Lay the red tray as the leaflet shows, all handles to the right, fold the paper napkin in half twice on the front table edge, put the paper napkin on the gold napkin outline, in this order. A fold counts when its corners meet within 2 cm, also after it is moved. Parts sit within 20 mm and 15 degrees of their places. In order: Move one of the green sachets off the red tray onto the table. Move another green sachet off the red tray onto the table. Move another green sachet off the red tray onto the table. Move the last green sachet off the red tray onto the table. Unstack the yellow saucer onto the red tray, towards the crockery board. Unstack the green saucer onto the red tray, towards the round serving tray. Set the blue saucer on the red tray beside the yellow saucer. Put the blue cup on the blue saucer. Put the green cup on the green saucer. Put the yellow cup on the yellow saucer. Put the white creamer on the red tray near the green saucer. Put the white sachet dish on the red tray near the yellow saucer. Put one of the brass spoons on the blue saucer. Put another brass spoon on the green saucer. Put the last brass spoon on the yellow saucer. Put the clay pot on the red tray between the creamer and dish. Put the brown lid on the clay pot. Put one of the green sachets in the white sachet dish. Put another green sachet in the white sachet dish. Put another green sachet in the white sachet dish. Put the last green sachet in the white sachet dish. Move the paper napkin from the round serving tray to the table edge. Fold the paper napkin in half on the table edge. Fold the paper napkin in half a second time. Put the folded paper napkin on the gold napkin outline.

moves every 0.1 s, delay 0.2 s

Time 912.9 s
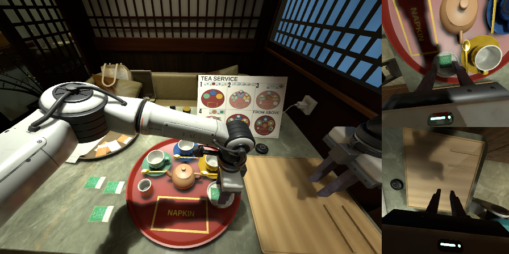C541 R590597298500600500495500400030e637536240 L524617305501600500505500600055e449531302

L448479493
L444490492
L443497492
L442501492e447496485
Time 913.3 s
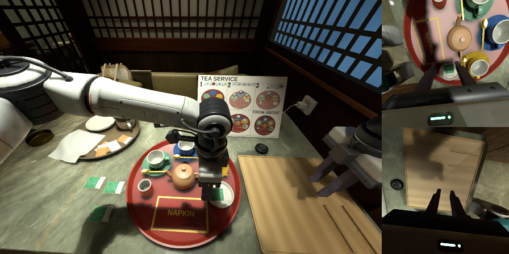C541 R590597298500600500495500400030e637536240 L505605302501600501505499600063e427523300

L441501492e447497480
L442501491e447500475
L441501491e448502469
L441501492
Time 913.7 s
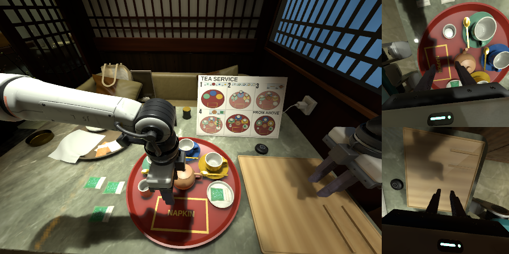C541 R590598298500600500495500400030e637537240 L479605299501600501505499600063e402523291

L442501492
L442503492
L442505492
L446513492
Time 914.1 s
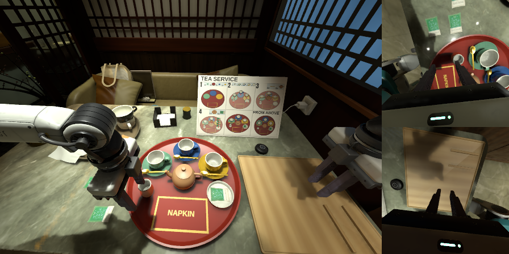C541 R590598298500600500495500400030e637537240 L454605295502600501505499600063e379526272

L451522493
L463530495
L477532497e493509483
L489527499
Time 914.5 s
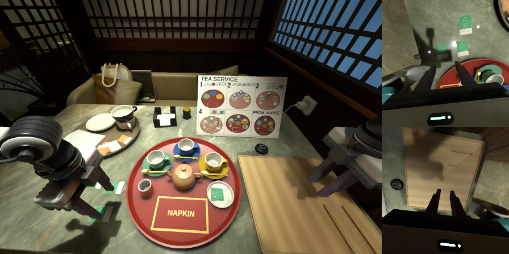C541 R590598298500600500495500400030e637537240 L431612292501600500505500600063e367534251

L496519500
L499511500
L500504501
hold
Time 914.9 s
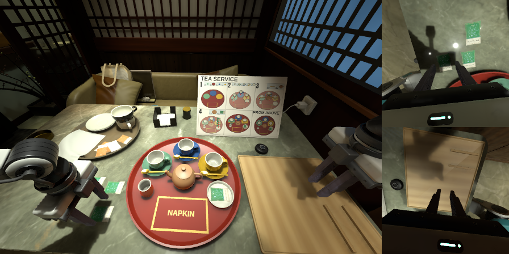C541 R590598298500600500495500400030e637536240 L427623291501600500505500600063e366536250

L500500500
hold
hold
L500506499500497500500
L499512497500495500500
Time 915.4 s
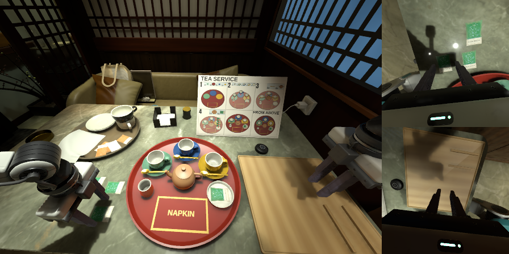C541 R590598298500600500495500400030e637536240 L427623291500600500505500600063e366536251

L500513498
L500510499500499500500
L500505500
L500502501500500500476
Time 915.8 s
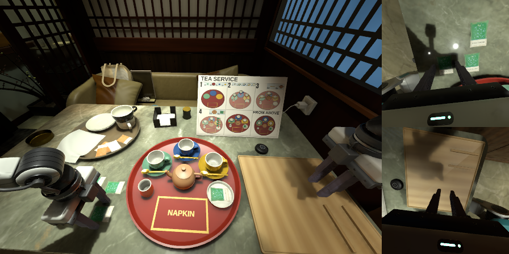C541 R590598298500600500495500400030e637536240 L426628291500600500500500600063e366537251

hold
hold
hold
hold
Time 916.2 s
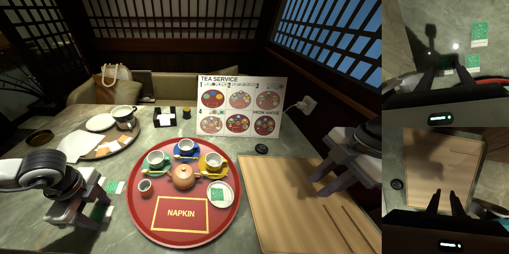C541 R590598298500600500495500400030e637537240 L426629291500600500500500600049e367537252

hold
L500498499
L501486499
L503472500
L512460502
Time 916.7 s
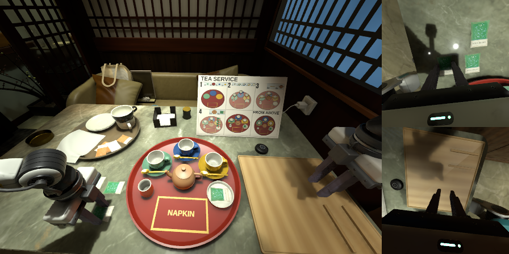C541 R590598298500600500495500400030e637536240 L426627290500600500500500600040e366537251

L523455504e509482519
L536463506e518479536
L547474507500501500500e528480548
L554486508e536481553
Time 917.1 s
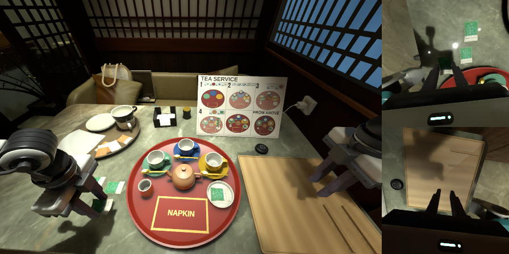C541 R590597298500600500495500400030e637536240 L434610292500600500500500600039e370530258

L557495508500501500500
L557499508
L558500508500501499500
L558500508
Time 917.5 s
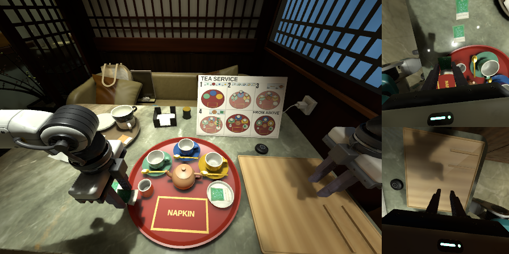C541 R590598298500600500495500400030e637536240 L458605295499600500502500600039e389523282

L557500508500501499500e553495530
L557500509
L558500509500501499500
L558501509
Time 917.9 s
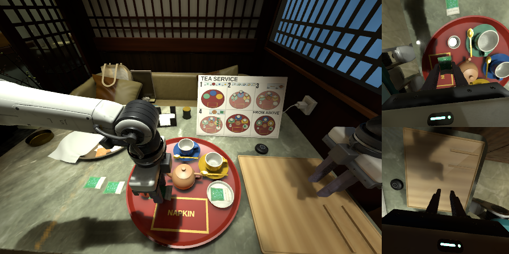C541 R590598298500600500495500400030e637536240 L483605299499600500503500600039e413522296

L557502509501501499500
L555508509
L552515509501501499500
L541524508
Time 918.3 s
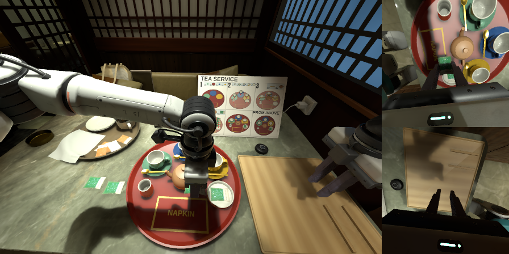C541 R590598298500600500495500400030e637537240 L509605302499600500504500600039e438525301

L529530506
L515529504
L505524502
L500514502
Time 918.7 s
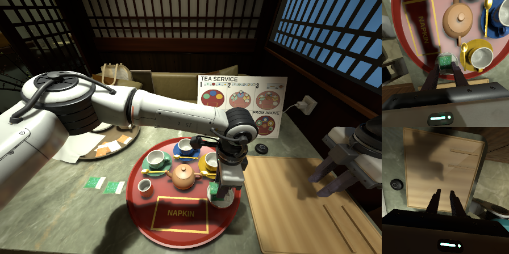C541 R590598298500600500495500400030e637536240 L525616305500600499504501600039e453533301

hold
hold
hold
L500505500
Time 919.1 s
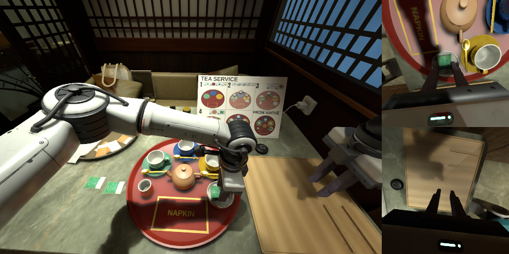C541 R590598298500600500495500400030e637537240 L526621305500600500504500600039e453535301

L500509500
L500509500
L500506500500500500516
L500504500
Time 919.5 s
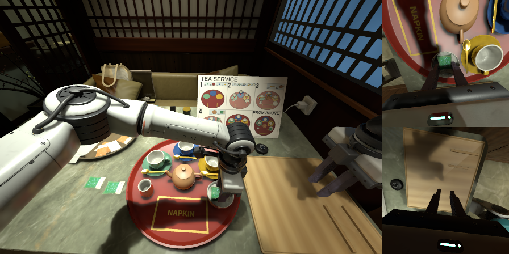C541 R590598298500600500495500400030e637537240 L526624305500600500504500600039e453536301

hold
L500500500
L500497500
L499485500
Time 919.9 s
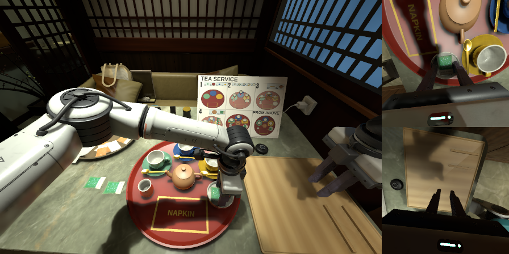C541 R590598298500600500495500400030e637537240 L526625305500600500504500600055e453537301

L496471500
L486459501
L474455502500500500508
L460464504e459475499
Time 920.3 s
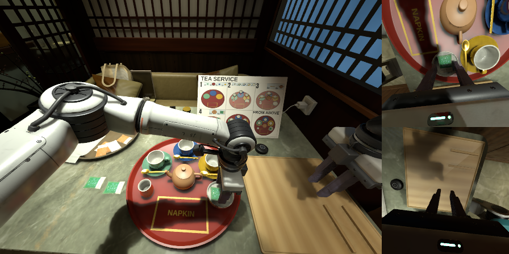C541 R590598298500600500495500400030e637537240 L524616305500600500505500600055e449530302

L449477504e451483497
L443488505e446492494
L441496505e445497490
L441500505e446499486
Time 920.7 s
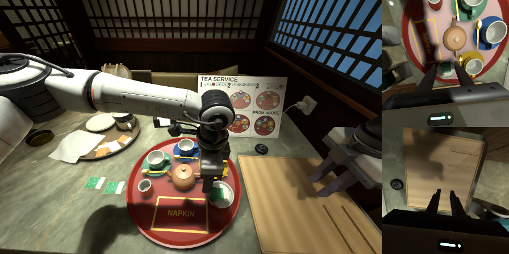C541 R590598298500600500495500400030e637537240 L505602307501600501504499600063e428523300

L441500505e446500481
L441501505e448501477
L441501505499500501500
L441500506
